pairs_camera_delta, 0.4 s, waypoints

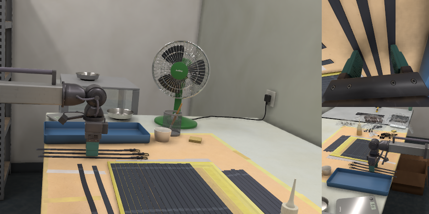R -232 141 1174, -10 97 21, -21 -22 95, 62. Camera 1171, 10 -97 -21

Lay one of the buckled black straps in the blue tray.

position x=+0 y=+0 z=+0 rotation rx=+0.1 ry=-0.5 rz=+0.0 grip=-36
